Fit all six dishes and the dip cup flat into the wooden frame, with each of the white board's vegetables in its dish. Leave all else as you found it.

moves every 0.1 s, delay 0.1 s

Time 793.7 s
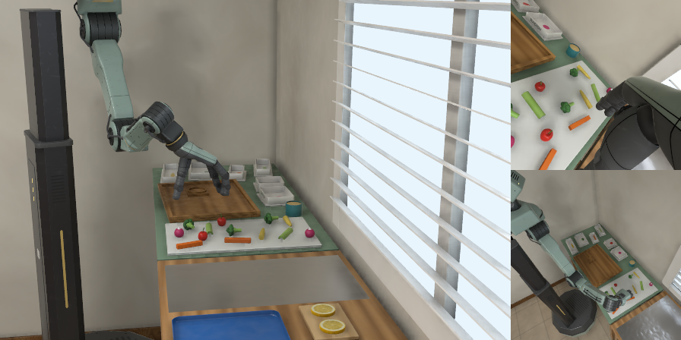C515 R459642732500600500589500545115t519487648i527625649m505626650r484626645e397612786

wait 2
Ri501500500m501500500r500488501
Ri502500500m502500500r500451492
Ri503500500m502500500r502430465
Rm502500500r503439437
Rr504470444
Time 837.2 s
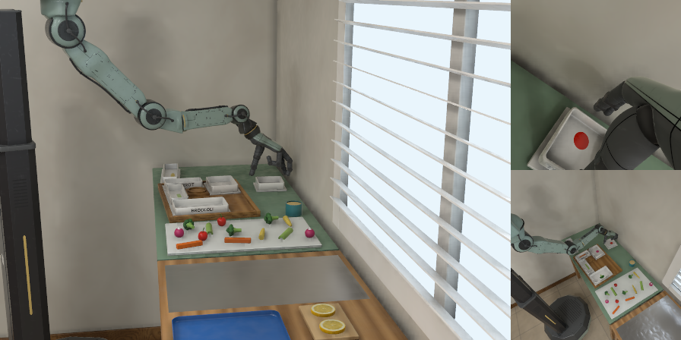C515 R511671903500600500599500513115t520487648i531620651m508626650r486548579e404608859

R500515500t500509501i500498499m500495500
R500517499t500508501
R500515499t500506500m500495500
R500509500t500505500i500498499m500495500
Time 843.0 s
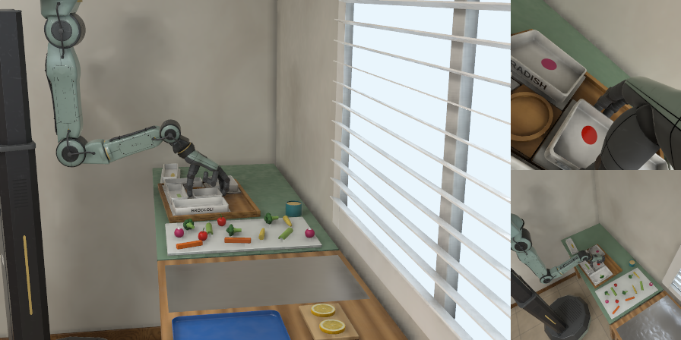C515 R454676849500600499597500524101t519498648i531617649m508617650r486552567e341634830

R499492500t500497500i500502500
R499484500m500501500
R500478500i500499500m500499500
R500478500t500497500m500498500r500499501
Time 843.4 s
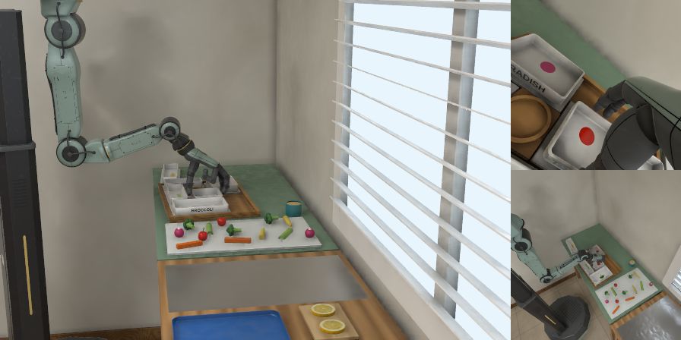C515 R454671849500600499597500524105t519496649i531619649m508620650r486552567e343634830

R500482500t500499500r500498506
R501490500r500497508
Rr500497508
Rr500499506
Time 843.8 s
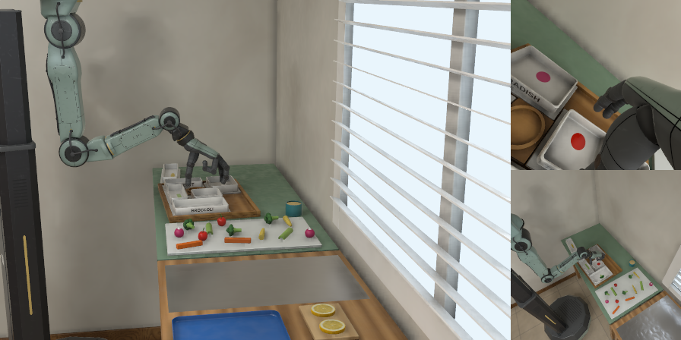C515 R454665848500600499597500524105t519494649i531618649m508618650r486549574e344634831

Rr500500504
R499500502t500502500i500496500m500498500r500500503
R494500512500501500500t500506500i500493500m500494500
R488501525t500509500m500491500
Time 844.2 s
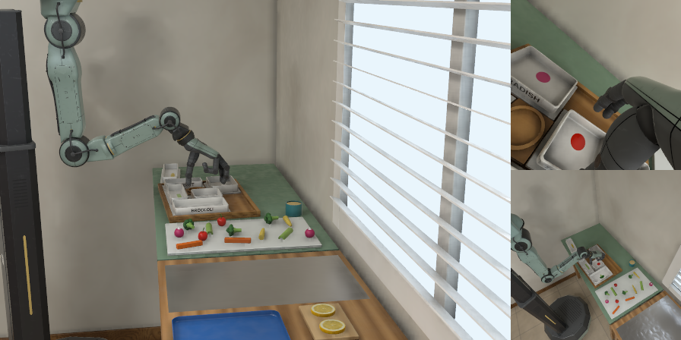C515 R454665849500600499597500524102t519496649i531616650m508617650r486549579e343634831

R482501537500502500500t500505500i500493500m500495500
R478501546t500505500i500494500m500495500
R477501550500502500500t500502500i500497500m500499500
R477502549501502500500t500501500i500498500
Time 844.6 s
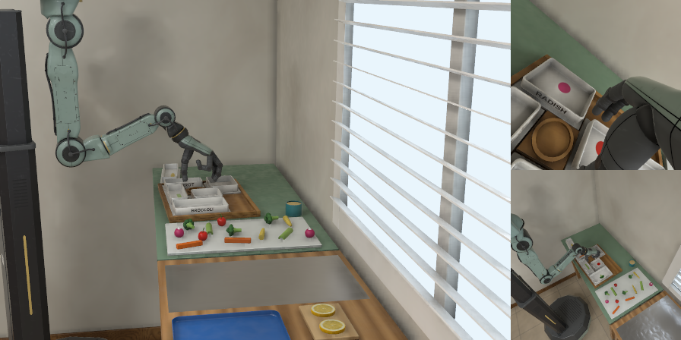C515 R445665867500600499598500521086t520503649i531607649m508609650r486548579e339634829

R477502548501502500500t500503500m500497500
R477502548t500505500i500497500m500498500
R477502549501501501500t500501500i500499500
R477502550501502501500t500501500m500499500
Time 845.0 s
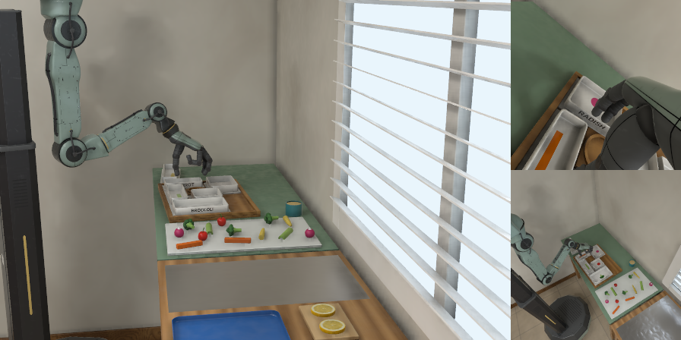C515 R434666889501600499598499518080t520507649i531605649m508607650r486548579e341634829

R476501552501502501500t500499500
R475501553501502501500
R476502552
R476502552501502501500
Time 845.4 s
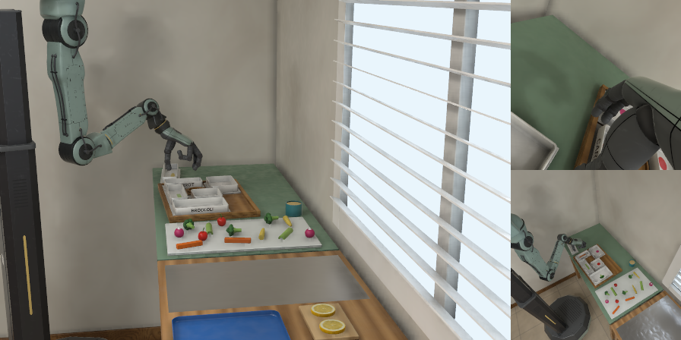C515 R423667912500600499599500515080t520506649i531605649m508606650r486548579e346634837

R476503550
R478504547501501500500
R481506540501502500500
R486509529
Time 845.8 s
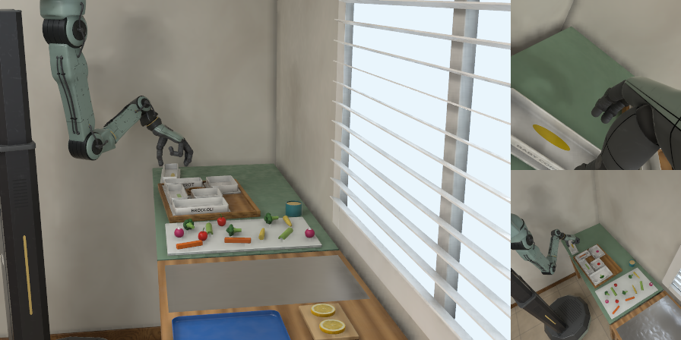C515 R412668933501600500599499512081t520506649i531605649m508606650r486548579e350632850

R492508518
R497504507
hold
hold
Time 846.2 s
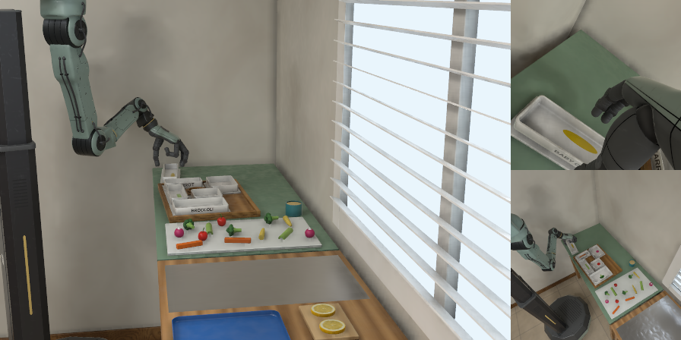C515 R409671940500600500599500511081t520506649i531605649m508606650r486548579e350631853

hold
R500508500t500503500i500495500m500497500
R500515500t500505500i500493500m500495500
R501517500t500505500
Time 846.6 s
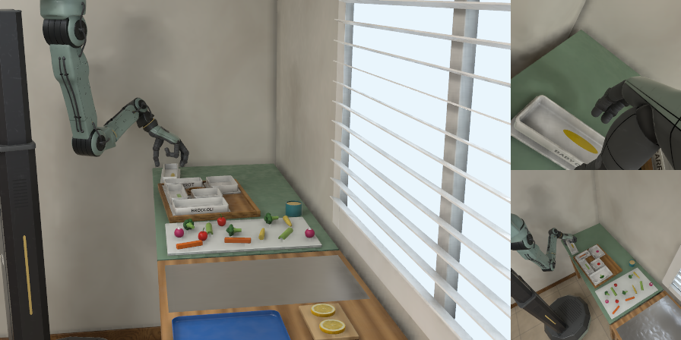C515 R409674940500600500599500511078t520507649i531603649m508605650r486548579e350632852

R501515500t500505500i500494500m500495500
R500509500t500504500i500495500m500495500
Rt500504500i500495500m500495500
Rt500504500i500500501m501495500
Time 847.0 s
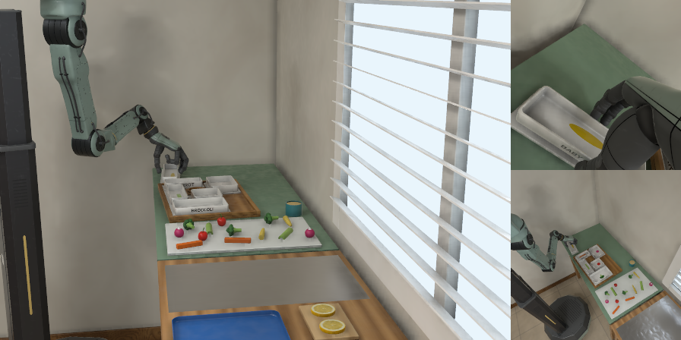C515 R409679940500600500599500511065t520513649i531596650m508599650r486548579e350632852

Rt500504500i500501500m501495500
Rt500504500i500501500m500495500
Rt500499500m499500500
Rt500505500i500497500m500498500
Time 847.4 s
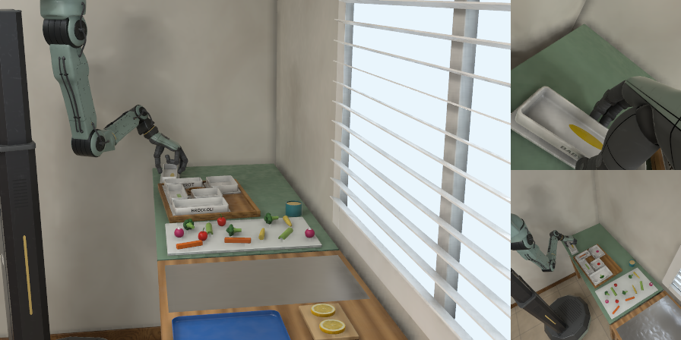C515 R409679940500600500599500511061t520516649i531597650m508595650r486548579e350632852

Rt500511499i500494500m500495499r500500497
Rt500516498i499492499m500492498r500500496
hold
R500499500t501516498i499492499m500491498r500500497
R500490499r500500497
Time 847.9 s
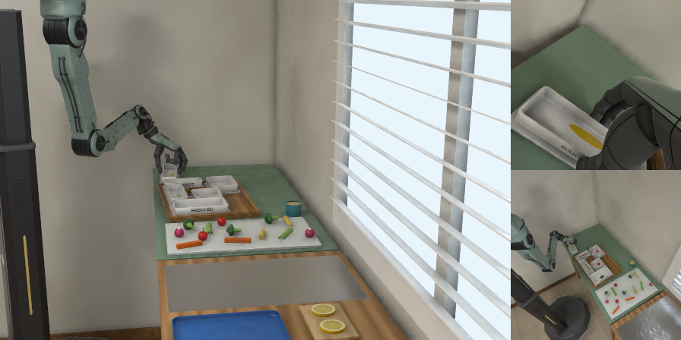C515 R409679940500600500599500511057t520518649i530594650m508594650r486548576e350632852

R501479498r500500497
R505467492r500501497
R512460484r500501497
R522466470499499500500
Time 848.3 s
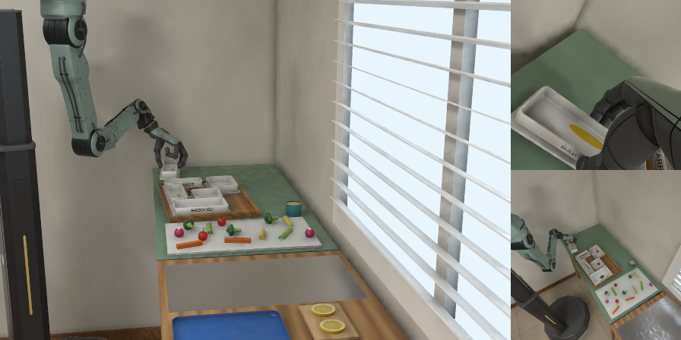C515 R411668938500600501599500511057t520518649i530594650m508594650r486549572e351632851

R530476457r500501497
R535487450500498500500
R536494449500498500500
R535498449500498500500t500516498r500502498
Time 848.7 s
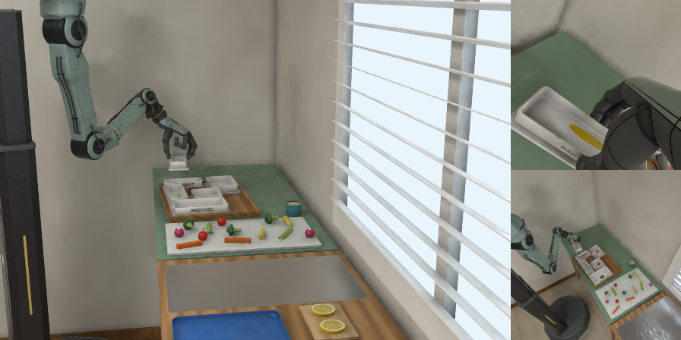C515 R425659919500600501599500514057t520518649i530594650m508594650r486550569e350633842

R535499449
R536500449499499499500
R536500449499498499500
R536499449
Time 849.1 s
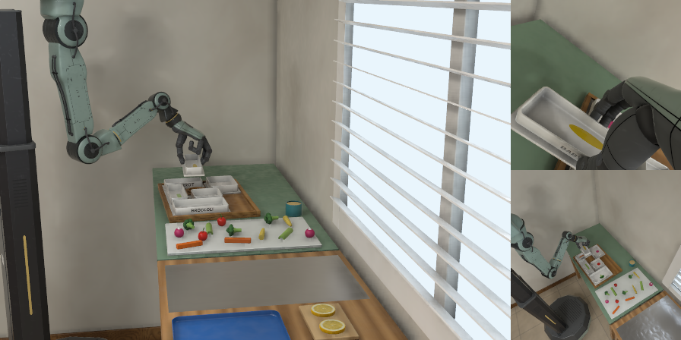C515 R441659896499600501599501517057t520518649i530594650m508594650r486552567e350634836

R536499449499499499500
R536499450499498499500
R536499450500498499500
R536499449
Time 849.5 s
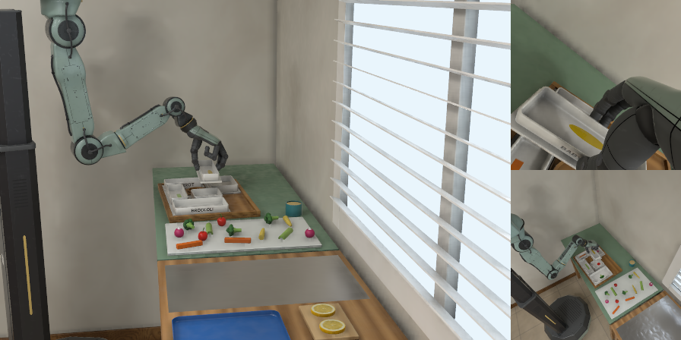C515 R458659873499600500598500520057t519518649i530594650m508594650r486552567e355633835

R535500449499499499500
R534502451499498499500
R532505455499498500500
R528511462
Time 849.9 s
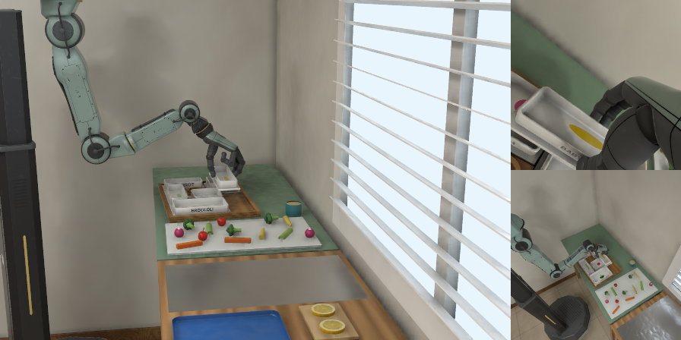C515 R474661851499600501597500523057t519518649i530594650m508594650r486552567e366631832

R521517470
R511519483500500499500
R504517495
R499510500
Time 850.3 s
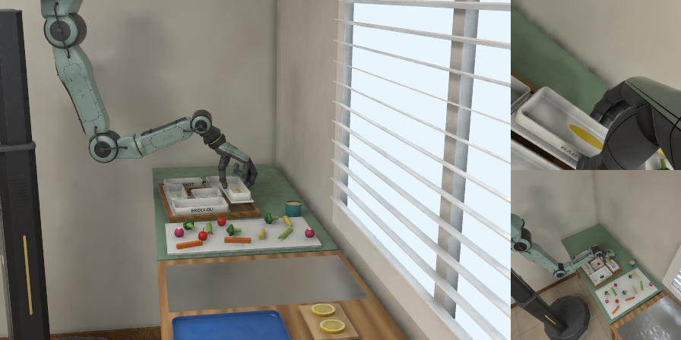C515 R482668840499600501597500523057t519518649i530594650m508594650r486552567e370630830

R499502501
hold
hold
R500502501500499500500
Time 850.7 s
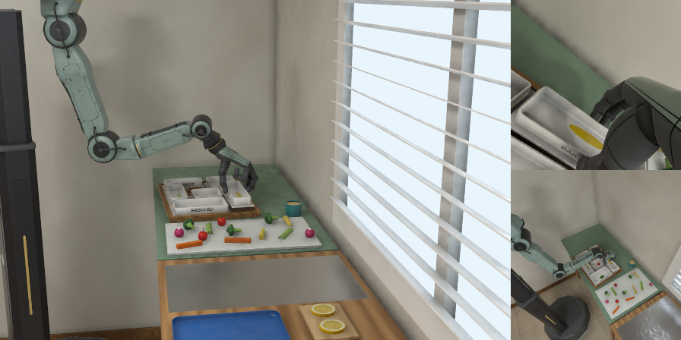C515 R482670840500600500597500523057t519518649i530594650m508594650r486552567e369631830

R500504501
R501505501
R501504500
R501503500
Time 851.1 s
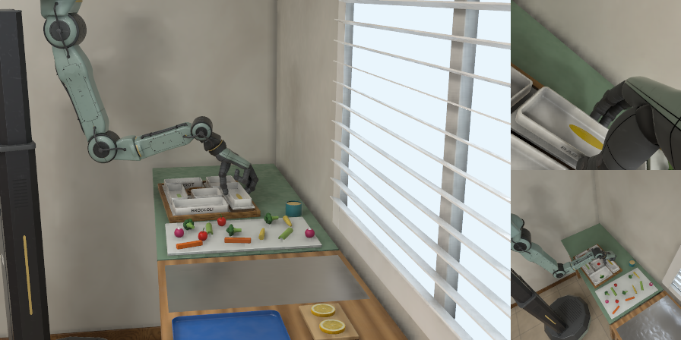C515 R482672841500600500597500524057t519518649i530594650m508594650r486552567e369631830

R502503500
R502504500
R501505500
R500505499
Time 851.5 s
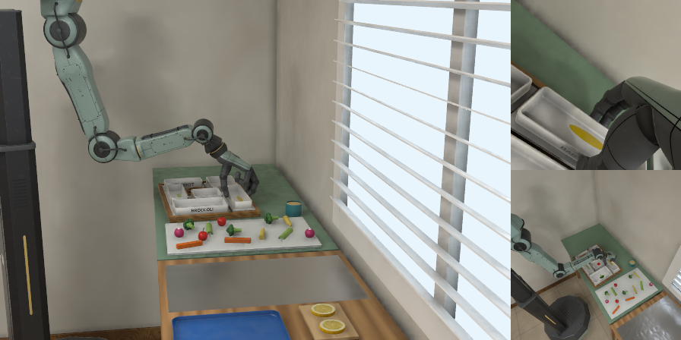C515 R483674840500600500597500524057t519517649i530593650m508593650r486552567e370630830

R500504498
hold
hold
hold
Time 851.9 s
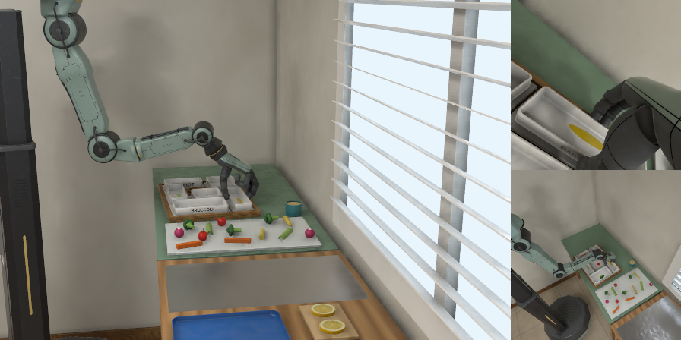C515 R483676840500600500597500524059t520517649i531594650m508594650r486552567e370630830

Rt501508499i500496500m500496499
Rt501500500i500500501m500499500
Rt500499500i500501500m500501500
R500500500
Rt499500500i500501499m500501500
R500499500t500499500i500501500m500501500
R500497500t500495500i500505500m500505500r500500501
R501492499t500492500i500508500m500508500r500498505
R507485497500501500500t500494500i500506500r500498506
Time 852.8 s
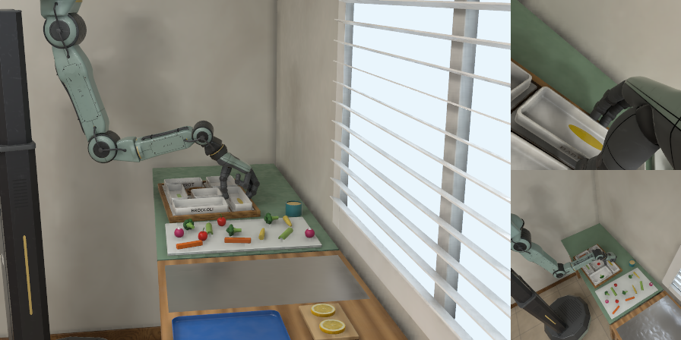C515 R483675840500600500597500524066t520513649i531598650m508598650r486552567e370630830

R516480493500503500500t500497500r500499506
R535485484500507500500i500501500r500499507
R552494477500509500500r500499506
R557498475500510500500t500501500r500498505
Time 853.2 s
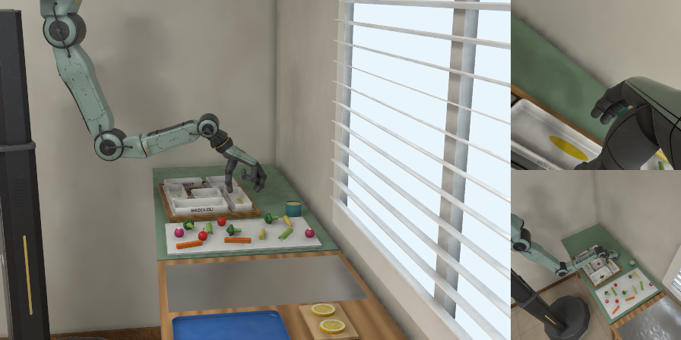C515 R494668835500600500599500517076t520508649i531603650m508603650r486550576e384625828

R554499476500510500500
R548499479499509499500
R542499481499508499500
R539500483500507499500
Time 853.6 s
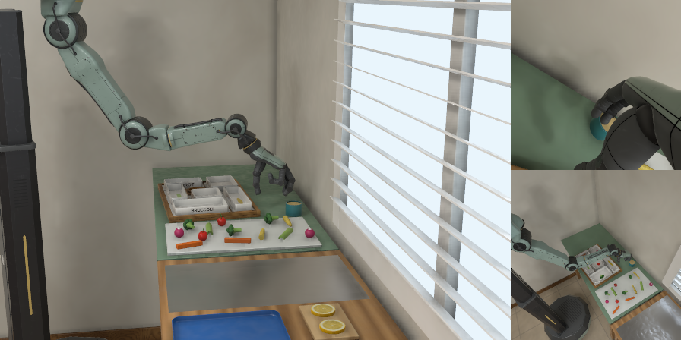C515 R517668825499600500600501503075t520509649i531603650m508603650r486548579e404613825

R534503485500506498500
R527508488499505499500
R516508493499503499500
hold
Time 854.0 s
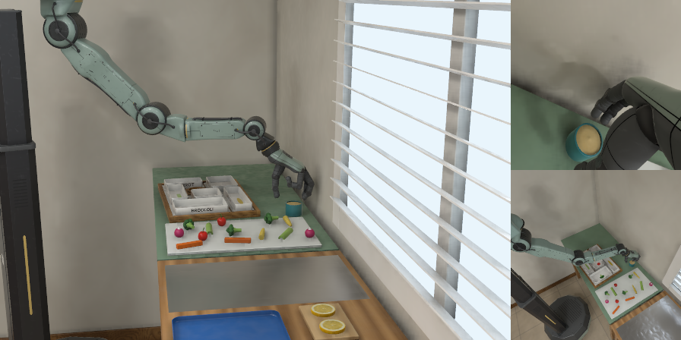C515 R531670819499600500600501495075t520509649i531603650m508603650r486548579e417601823

hold
hold
R500507500i500499500m500499500
R500515500t500504500i500495500m500496500
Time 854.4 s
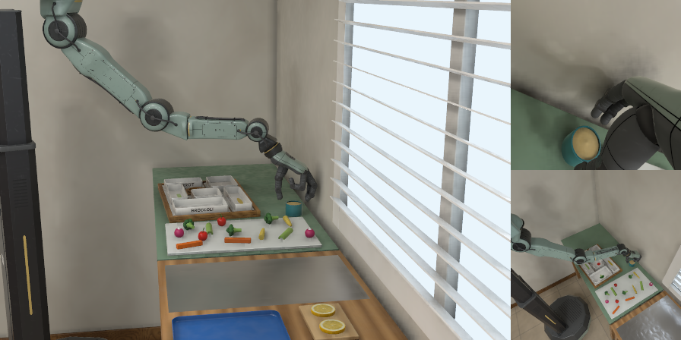C515 R532671819500600500600500494075t520509649i531603650m508603650r486548579e416602824

R500517500t500505500i500494500m500495500
R500515500i500495500m500495500
R500508500t500504500i500495500m500495500
R500502500t500504500i500495500m500495500
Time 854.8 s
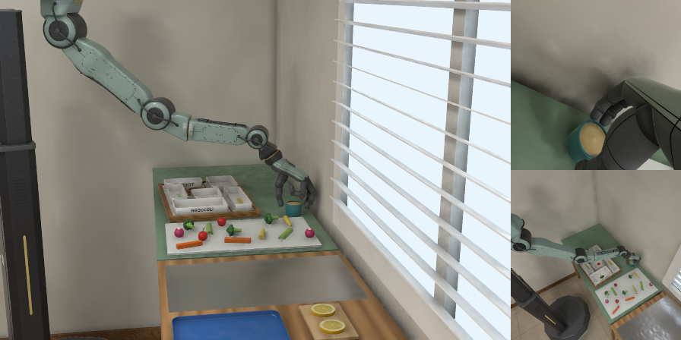C515 R532678819500600500600500494065t520513649i531597650m508598650r486548579e418600823

Rt500504500i500495500m500495500
Rt500504500i500495500m500495500
Rt500504500i500495500m500495500
Rt500504500i500495500m500495500
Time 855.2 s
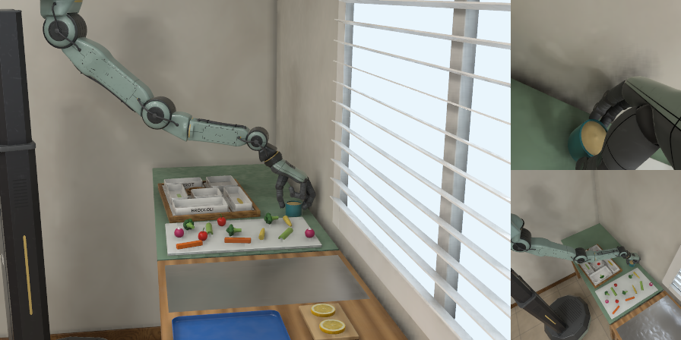C515 R532678819500600500600500494055t520518649i531591650m508592650r486548579e418600823

Rt499500500i500501500m500499500
Rt500505499i500499500m500498499r500500499
Rt500511499i499497500m500497499r500500497
Rt501514498i499494499m500494498r500500496
R500497500
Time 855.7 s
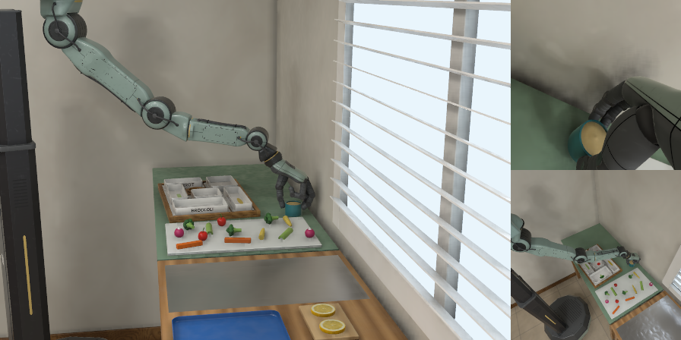C515 R532678819500600500600500494052t520519649i531590650m508591650r486548578e418600823

R499486500t501513498i500492499m500492498r500500496
R498473502
R491469506r500500497
R484472510i499493499r500501497
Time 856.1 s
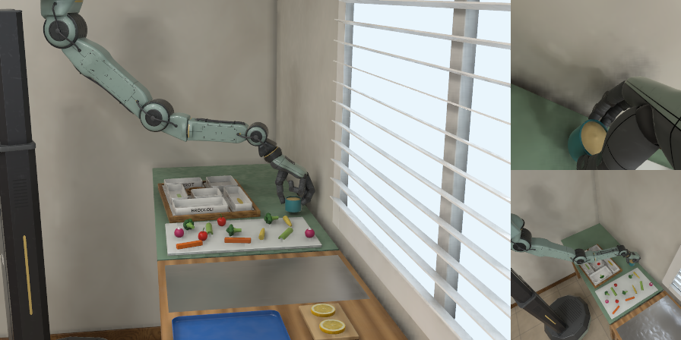C515 R531670819500600500600500494051t520520649i531589650m509590650r486548573e414605824

R481475511
R477479515t501514498r500501497
R468486520
R462491524r500501498
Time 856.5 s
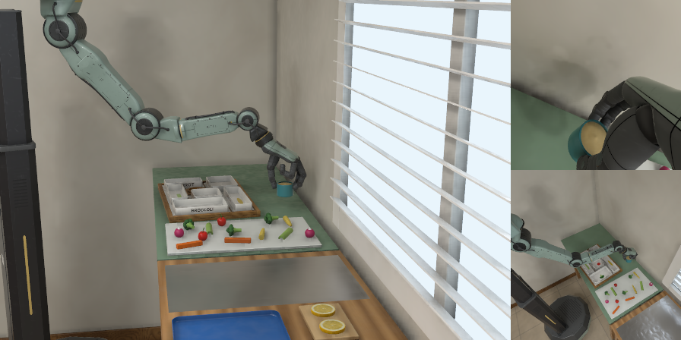C515 R521660825501600500600499494051t520520649i531589650m509590650r486549570e403614828

R455495528
R450498532
R448500533r500502499
R448501533
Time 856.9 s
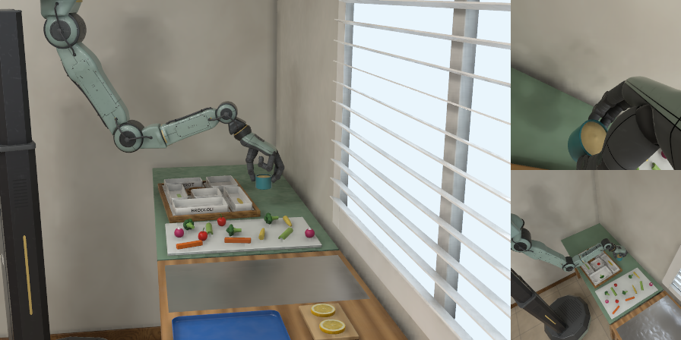C515 R500658838501600500600499494051t520520649i531589650m509590650r486550569e384625832

R448501533
R447501532
R447501532
R448501533
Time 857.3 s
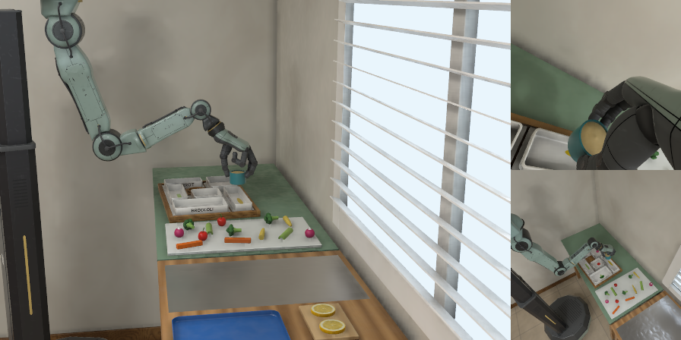C515 R477658852501600500600499494051t520520649i531589650m509590650r486552568e364632835

R449501533
R450503532
R454509529
R459514526
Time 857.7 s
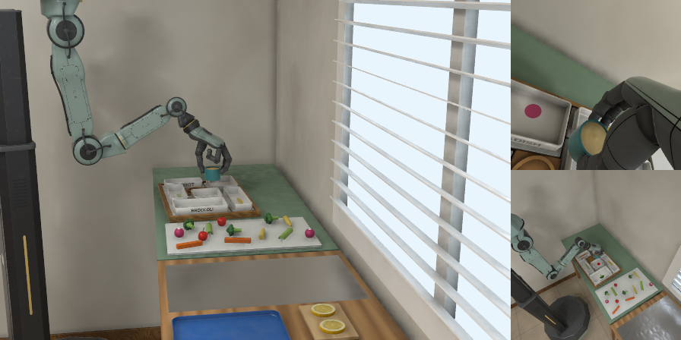C515 R454659865501600500600499494051t520520649i531589650m509590650r486552568e347634833

R471520518
R486523509
R495516503
R499506501
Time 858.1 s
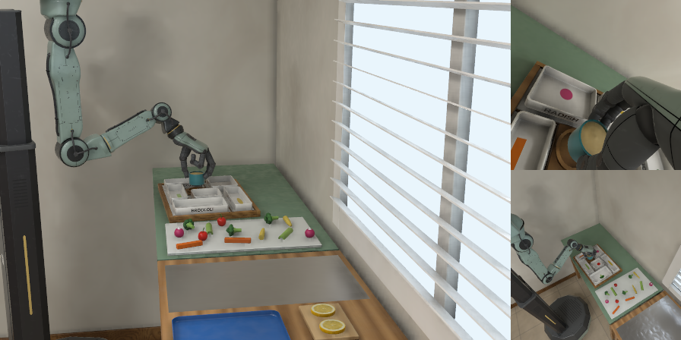C515 R443668872500600500600500494051t520520649i531589650m509590650r486552568e340634829

hold
R500499500
hold
R501501500
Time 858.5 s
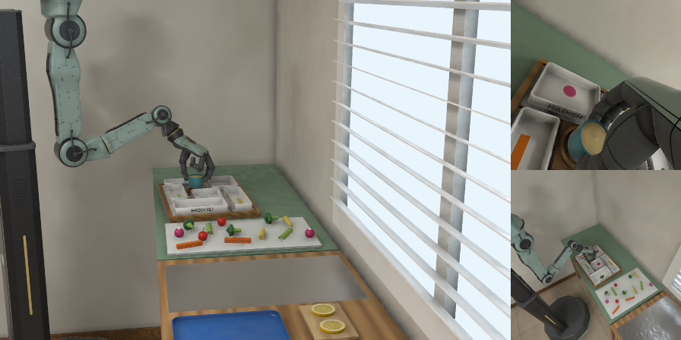C515 R443668872500600500600500494051t520520649i531589650m509590650r486552568e340634829

R502504501500500501500
R502506501
R500505500
R499505500
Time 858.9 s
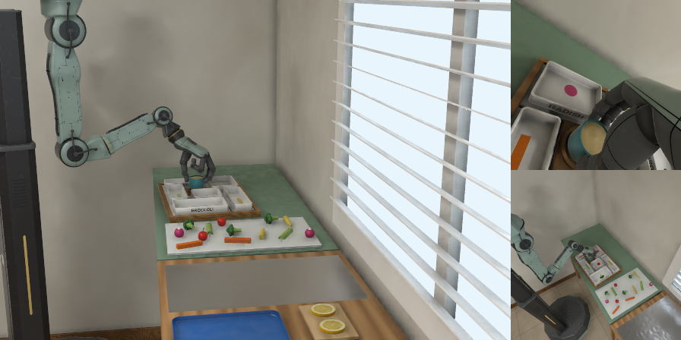C515 R444670872499600500600501494051t520520649i531589650m509590650r486552568e340634830

R500505500
R500504500
R500503500
hold
